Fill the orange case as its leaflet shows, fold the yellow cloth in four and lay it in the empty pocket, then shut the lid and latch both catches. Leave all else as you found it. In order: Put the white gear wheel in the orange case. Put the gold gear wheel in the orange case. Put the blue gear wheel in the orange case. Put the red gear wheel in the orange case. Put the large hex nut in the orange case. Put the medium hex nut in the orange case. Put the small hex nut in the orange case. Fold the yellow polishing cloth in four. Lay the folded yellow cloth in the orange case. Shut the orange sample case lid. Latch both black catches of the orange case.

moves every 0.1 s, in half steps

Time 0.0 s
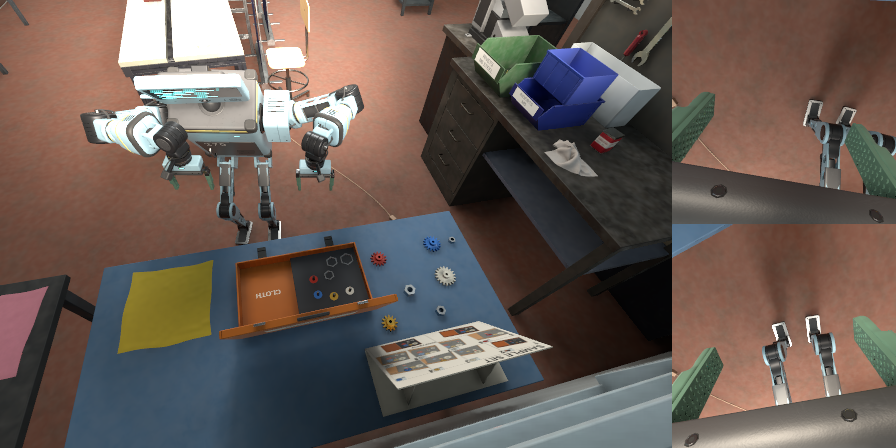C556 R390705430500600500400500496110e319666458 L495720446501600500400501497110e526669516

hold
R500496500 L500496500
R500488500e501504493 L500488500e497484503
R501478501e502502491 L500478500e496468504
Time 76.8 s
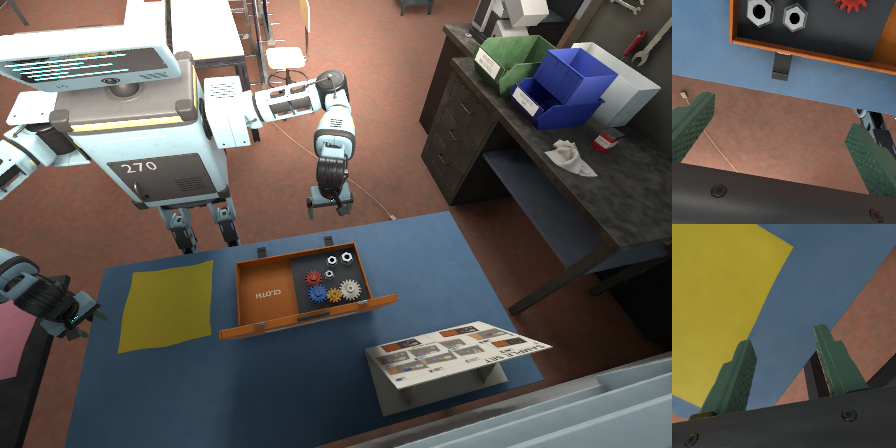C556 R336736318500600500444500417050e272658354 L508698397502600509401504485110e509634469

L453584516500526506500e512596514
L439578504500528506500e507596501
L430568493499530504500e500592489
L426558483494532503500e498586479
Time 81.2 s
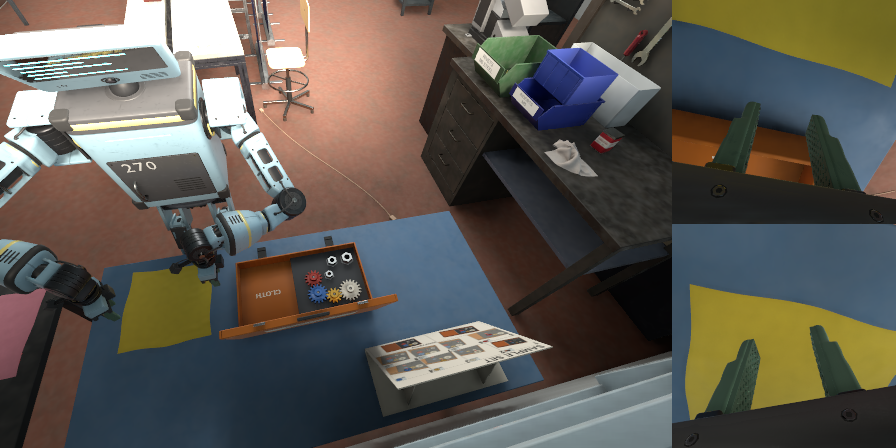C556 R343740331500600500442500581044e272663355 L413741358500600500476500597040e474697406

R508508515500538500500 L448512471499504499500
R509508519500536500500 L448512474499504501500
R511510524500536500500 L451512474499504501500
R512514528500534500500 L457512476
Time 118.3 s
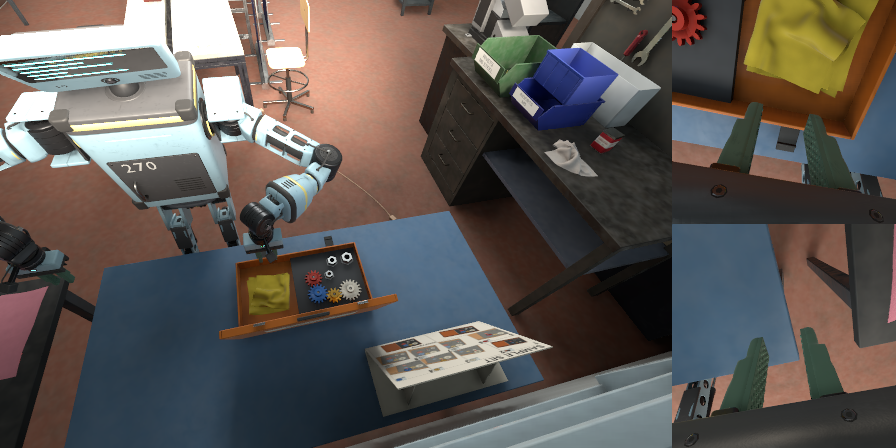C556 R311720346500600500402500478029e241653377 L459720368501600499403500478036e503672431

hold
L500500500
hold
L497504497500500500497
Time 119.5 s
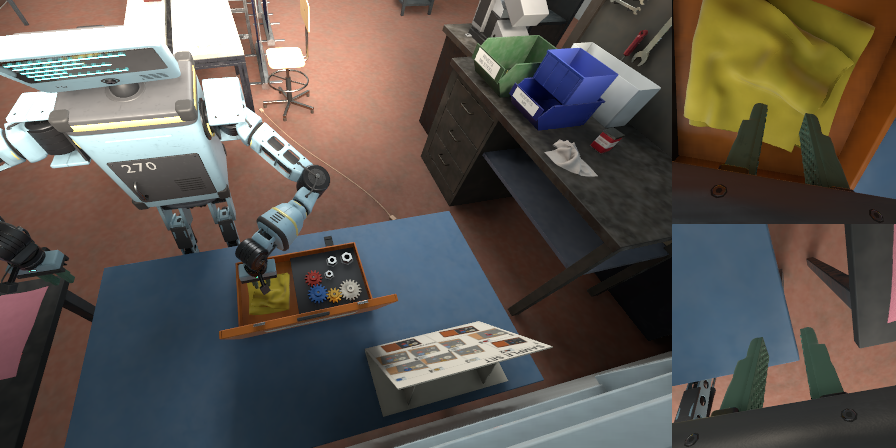C556 R311720346500600500402500478029e241653377 L453748356500600501403500477029e494685420

L501534484
L504524484
L502522486
L501520484
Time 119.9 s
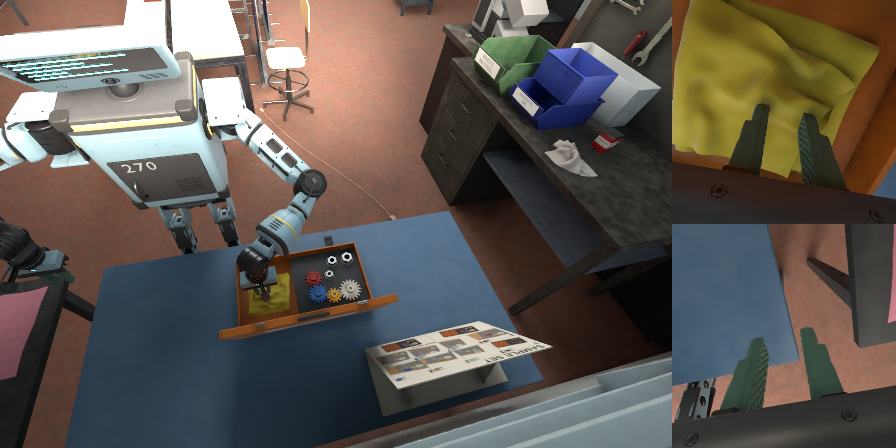C556 R311720346500600500402500478029e241653377 L453753352500600500403500477026e491688418

L502514480
L502508477
L502502474
L503496476
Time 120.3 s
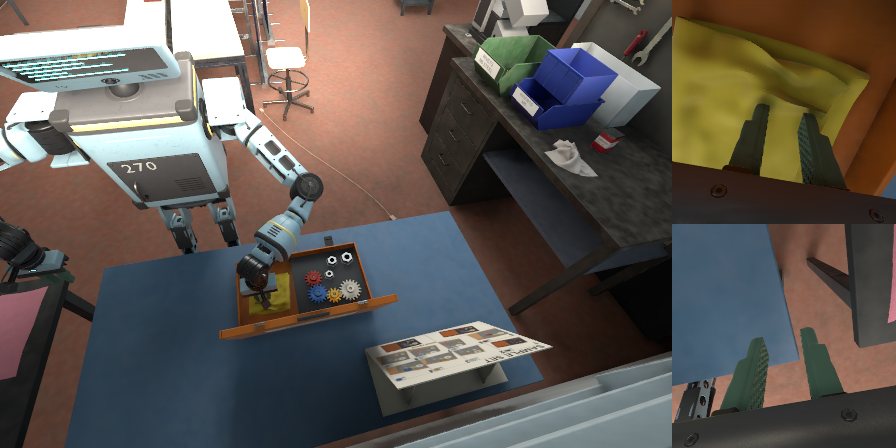C556 R311720346500600500402500478029e241653377 L454755347500600500403500477026e488689415

L503480479
L504462484500500500503e504478490
L504442501
L507430522500500500509
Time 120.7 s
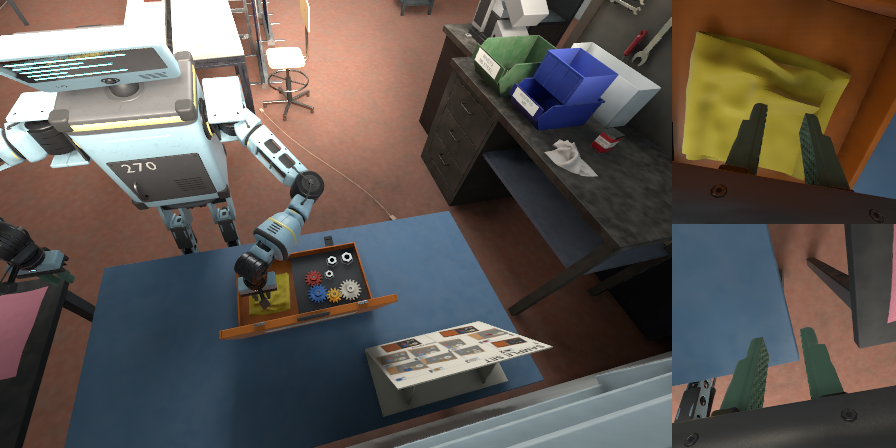C556 R311720346500600500402500478029e241652377 L455745346500600500403500477036e489685413

L509426546
L511426565500500500508
L513426575
L514428573500500500505
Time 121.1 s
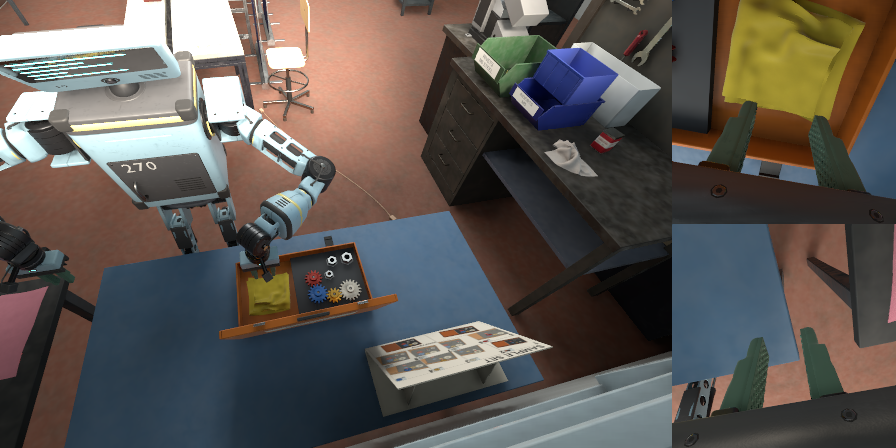C556 R311720346500600500402500478029e241653377 L457728360501600499403500477050e498678423

L512438563
L509452549
L504474528
L500492508
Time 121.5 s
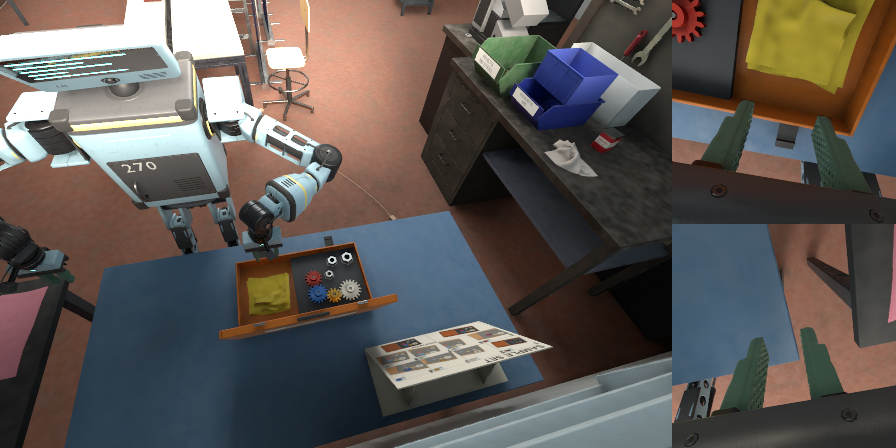C556 R311720346500600500402500478029e241653377 L459720369500600499403500477050e503673431

hold
hold
hold
hold
B500502500
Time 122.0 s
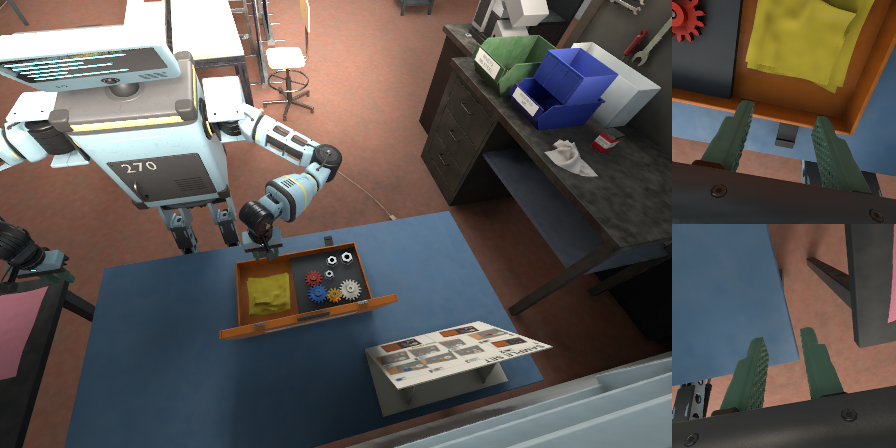C556 R311720346500600500402500478029e241653377 L459720369500600499403500477050e503673431

B499505500
B498509500
B497513500
B497516500
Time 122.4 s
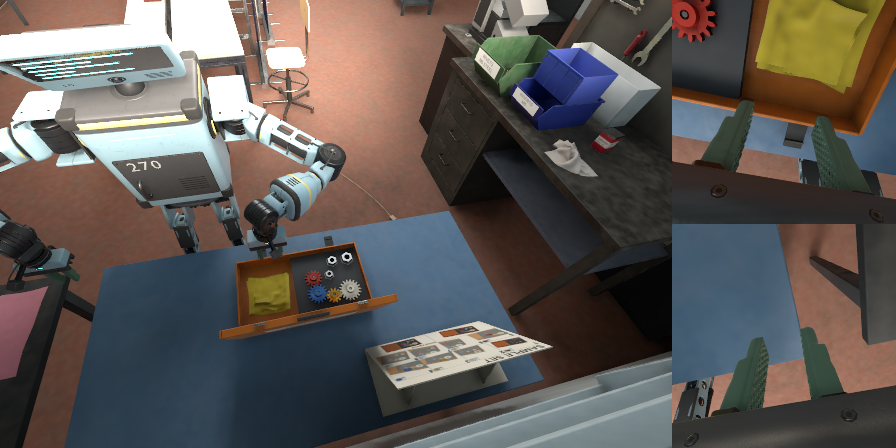C556 R315720348500600500402500478029e244653379 L463720371500600499403500477050e507673432

B497519500
B496522501
B495525501
B494527500
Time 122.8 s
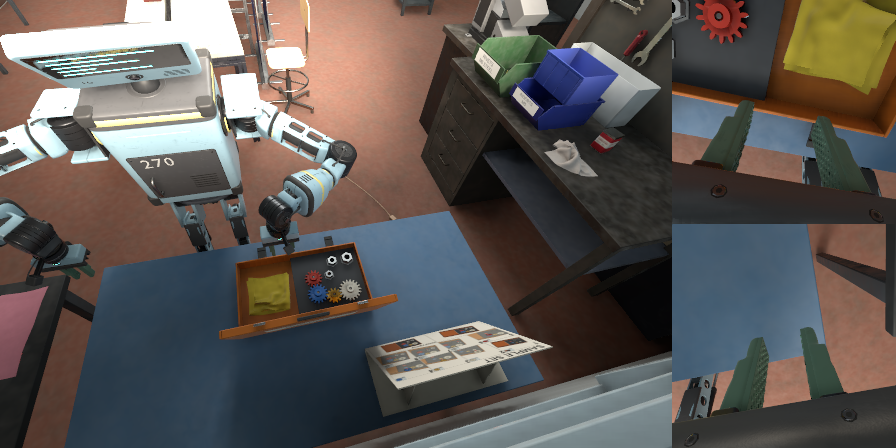C556 R325720352500600500402500478029e253653382 L473720375500600499403500477050e516673436

B494530500
B494532500
B494534501
B493535501
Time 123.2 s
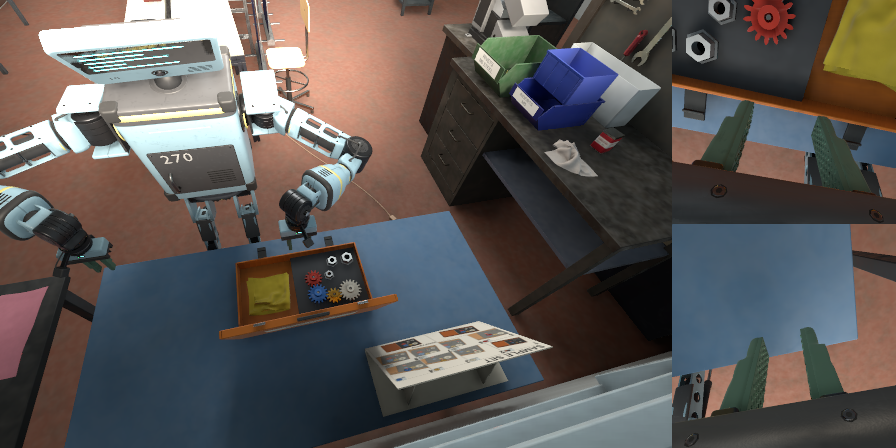C556 R338720358500600500402500478029e267653388 L486720381500600499403500477050e529673442

B493537501
B493538500
B493538500
B493538500
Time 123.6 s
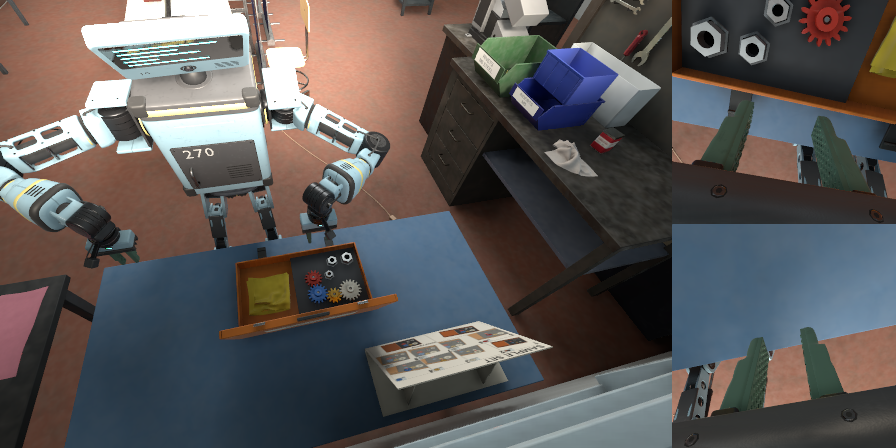C556 R354720365500600500402500478029e282653395 L502720388500600499403500477050e544673449

B493537501
B492537501
B493536501
B493535500
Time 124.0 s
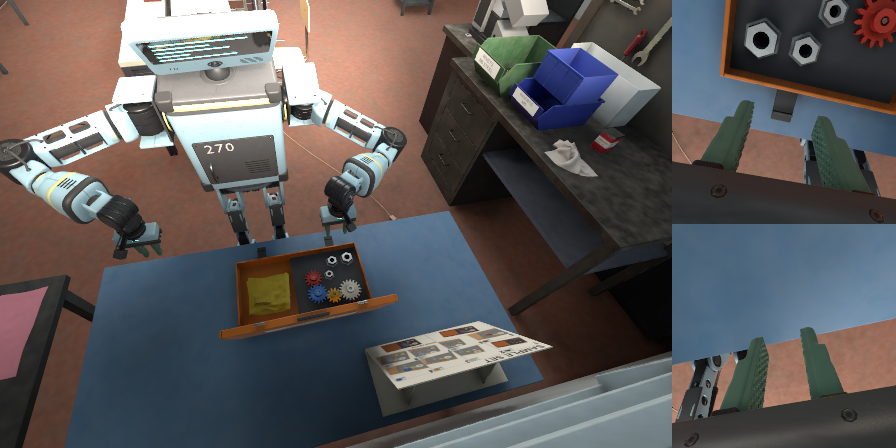C556 R370720371500600500403500478029e298653401 L517720395500600499403500477050e560673457

B493534500
B494532500
B495529501
B495527501
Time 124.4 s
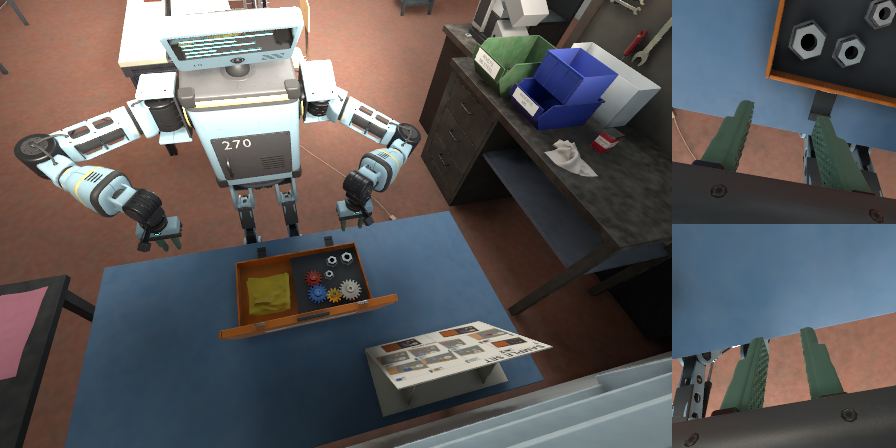C556 R383720377500600500403500477029e311653407 L530720401500600499403500477050e573673463

B495525500
B496522500
B496518500
B497515500
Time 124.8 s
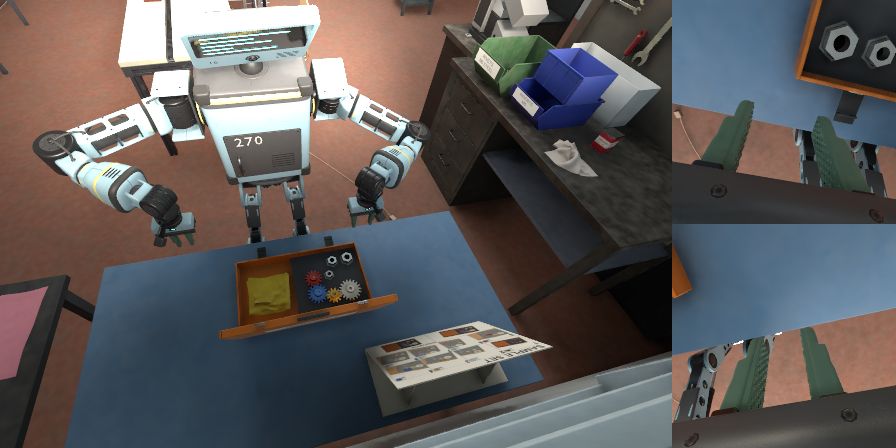C556 R391720381500600500403500477029e320653411 L539720405500600499403500477050e582673467

B498512500
B499508500
B499504500
hold
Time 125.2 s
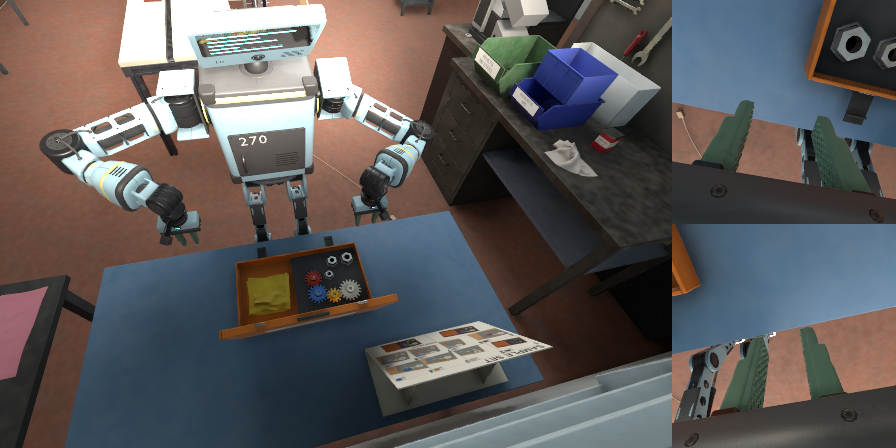C556 R394720382500600500403500477029e324653412 L542720406500600499403500477050e586673468

hold
hold
hold
hold
